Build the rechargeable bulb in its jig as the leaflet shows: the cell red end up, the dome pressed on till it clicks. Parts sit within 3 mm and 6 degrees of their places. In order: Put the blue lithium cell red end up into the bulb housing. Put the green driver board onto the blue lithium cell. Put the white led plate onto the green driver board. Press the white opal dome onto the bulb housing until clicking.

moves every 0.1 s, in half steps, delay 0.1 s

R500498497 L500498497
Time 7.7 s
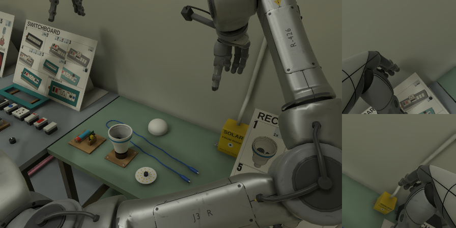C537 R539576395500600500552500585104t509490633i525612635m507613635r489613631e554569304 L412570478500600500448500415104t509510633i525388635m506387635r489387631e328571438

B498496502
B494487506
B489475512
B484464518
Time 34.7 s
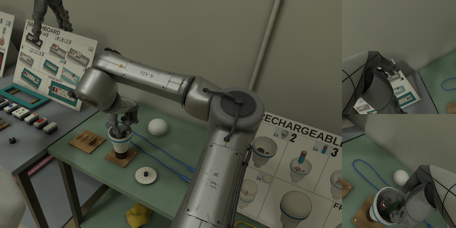C537 R471635401504600496547502588012t515530634i516569636m507547576r489544567e538576347 L417570432500600500464500407104t509510633i525388635m506387635r489387631e342571379

hold
R501498498t500499500i500501500
Rt500499500i500501500
Rt500498500i500503500
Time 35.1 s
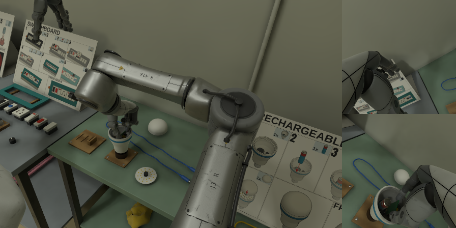C537 R472635401504600496547502588014t515529634i516570636m507547576r489544567e538576347 L417570432500600500464500407104t509510633i525388635m506387635r489387631e342571379

hold
Rt500499500m500500502r500500502
hold
Rm500500501r500500501
hold
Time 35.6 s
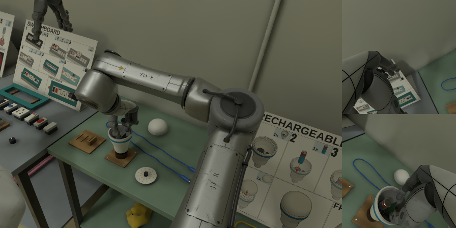C537 R472635401504600496547502588016t515528634i517573636m507547578r489544569e538576347 L417570432500600500464500407104t509510633i525388635m506387635r489387631e342571379

hold
R502476497
R505454493
R521450478500498500500t500501500m500500501r500500501
R542460458500494503500t501503500i500497500m500500503r500500502
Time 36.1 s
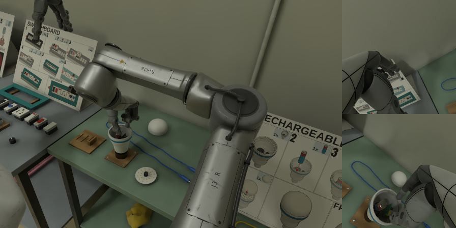C537 R472631401504600496547502588016t515527634i517573636m507547578r489544569e538574346 L417570432500600500464500407104t509510633i525388635m506387635r489387631e342571379

R562484443501494506500t500504499i500496499m500500502
R571514435501492506500t500504499i500496499m500500499r500500499
R564544440499492504500t500501500i499499500m500500501r500500501
R553566449498494503500m500500501
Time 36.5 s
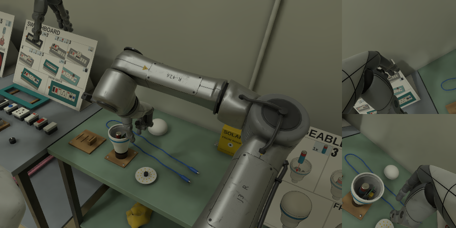C537 R485629388501600498542502591010t515532634i517569635m507547579r489544570e553572337 L418570432500600500464500407104t509510633i525388635m506387635r489387631e342571379

R539582462498496503500i500501500
R526584474
R517568483499498502500
R510546490
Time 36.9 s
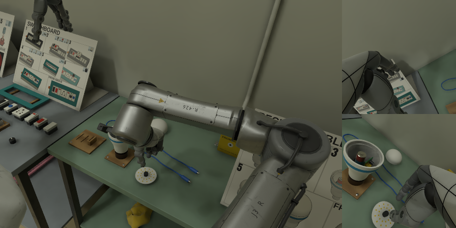C537 R492644382499600497539503592011t515531634i517570635m507547580r489544571e564582332 L417570432500600500464500407104t509510633i525388635m506387635r489387631e342571378

R505522493500498500500
R501506496
hold
hold
R501514498
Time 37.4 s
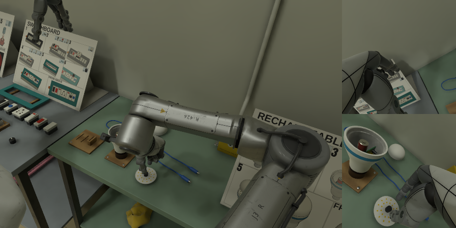C537 R493650380499600497538503592011t515531634i517570635m507547580r489544571e566586332 L417570432500600500464500407104t509510633i525388635m506387635r489387631e342571379

R498530499500502500500t500502500
R498534499t501505500i500496500
R498528499
R501516498t501504500i500496500
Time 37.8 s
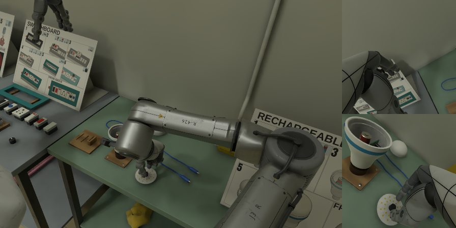C537 R493655381499600497539504592010t515532634i517570635m507547580r489544571e565589333 L417570432500600500464500407104t509510633i525388635m506387635r489387631e342571379

Rt500504500i500496500
Ri500496500
Rt500499500i501496500
Rt500502499i500498499
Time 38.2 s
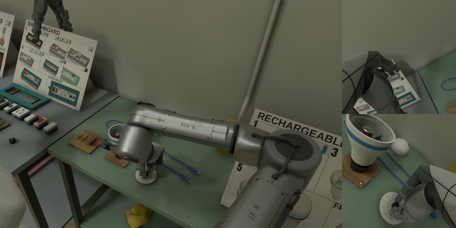C537 R493658381499600497539504592003t516537634i517565635m507547580r489544571e565590334 L417570432500600500464500407104t509510633i525388635m506387635r489387631e342571379

Rt500505499i500497499m500500497r500500497
Rt501506499
Rm500500496r500500497
Ri500496499m500500497r500500497
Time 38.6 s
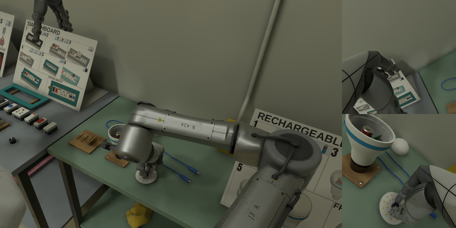C537 R493658381499600497539504592002t516537634i517564635m507547579r489544570e565590334 L417570432500600500464500407104t509510633i525388635m506387635r489387631e342571379

Rt500504499m500500497
R500496497
R498480499
R496458502
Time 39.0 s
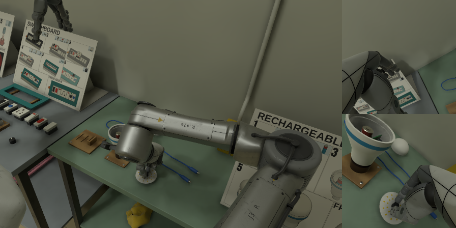C537 R493658381499600497539504592002t516538634i517564635m507547575r489544566e565590334 L417570432500600500464500407104t509510633i525388635m506387635r489387631e342571379

R490434507500504500500
R482416515500508500500
R477408518500510500500
R471408524500510500500
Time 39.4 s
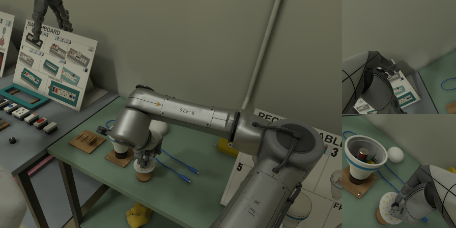C537 R490645383499600497542503591002t516538634i517564635m507547574r489544566e563582334 L417570432500600500464500407104t509510633i525388635m506387635r489387631e342571379

R459422534500510500500
R447442548500510500500
R438470557500510500500
R435492557502508501500
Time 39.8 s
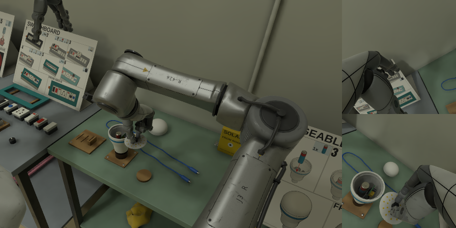C537 R481628391498600496549504587002t516538634i517564635m507547574r489544566e551573339 L417570432500600500464500407104t509510633i525388635m506387635r489387631e342571379

R449504545502506501500
R466504530502504501500
R484500513
hold
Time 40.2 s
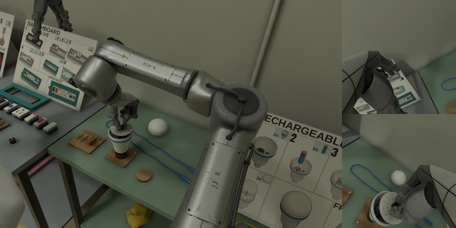C537 R471628401498600495553505585002t516538634i517564635m507547574r489544566e538573347 L417570433500600500464500407104t509510633i525388635m506387635r489387631e342571379

hold
R502500497
hold
hold
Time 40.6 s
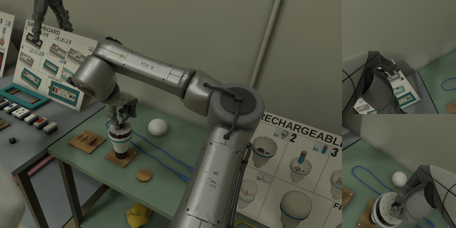C537 R470628402498600496553504585002t516538634i517564635m507547574r489544566e537574347 L417570432500600500464500407104t509510633i525388635m506387635r489387631e342571379

R500508497500506500500
R500518497501512498500t500503499i500497499
R500524497501510498500t500501500i500499500
R502522497t500499500i500501500
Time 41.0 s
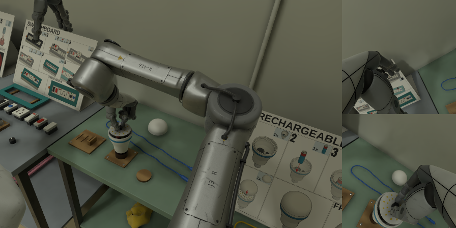C537 R469629402497600496555504583002t516538634i517564635m507547574r489544566e536574348 L417570432500600500464500407104t509510633i525388635m506387635r489387631e342571379

R502512497
Rt500499500i500501500
R500496497t500499500i500501500
Rt499497500i499503500
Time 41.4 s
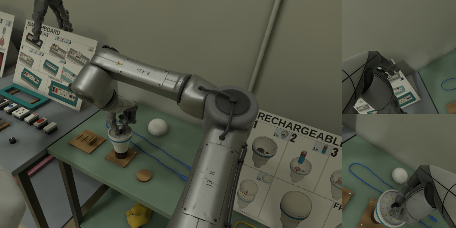C537 R469633402498600497558504581004t516536635i517565636m507547574r489544566e536576348 L417570432500600500464500407104t509510633i525388635m506387635r489387631e342571379

Rt499495500i499505500m500500502r500500502
Rr500500503
Ri500502500m500499504r500500504
R502494497t500500499m500500502
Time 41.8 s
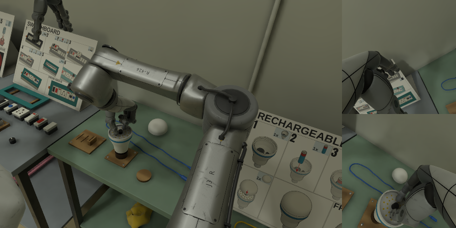C537 R469633402498600497558504581010t515532635i516569636m507547576r489544568e535576348 L417570432500600500464500407104t509510633i525388635m506387635r489387631e342571379

R503476500t500497500i500503500m500500502
R508458506t499494500i500507500m499500502
R525460530500494500500t499491500i500510500r500500501
R546474557502490501500t499490500i500511500m500500501
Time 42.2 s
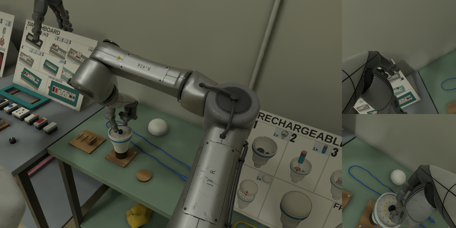C537 R470629403498600497558504581015t515528634i517573636m507547579r489544571e536573347 L417570432500600500464500407104t509510633i525388635m506387635r489387631e342571379

R560490574503488500500t498489500i499510500
R566500581503488500500t498489500i499510500
R566504581504488498500t498489500i500510500
R564510579506488499500t498489500i500511500
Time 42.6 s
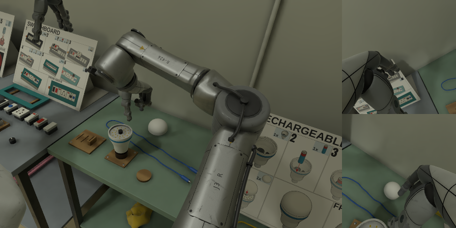C537 R481626418499600497551503586035t513515634i516587636m507547580r489544571e540575346 L418570432500600500464500407104t509510633i525388635m506387635r489387631e342571379

R560528574506486499500t498490500i500511500
R556550566504488501500
R542572552504490501500e509562511
R529582535503492500500e507564510
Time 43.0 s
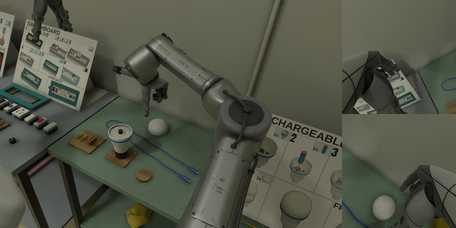C537 R494632434499600498543502590055t511502634i516600636m507547580r489544571e543582347 L417570432500600500464500407104t509510633i525388635m506387635r489387631e342571379

R516570519503494500500
R509548509
R504524501
R504508498503500500500
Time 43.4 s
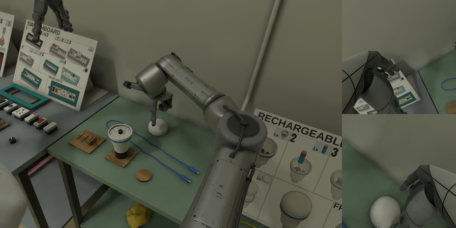C537 R498646440500600499538501592056t511502634i516601636m507547580r489544571e544591348 L417570432500600500464500407104t509510633i525388635m506387635r489387631e342571378

R502500497
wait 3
R500498497
hold
R500498497
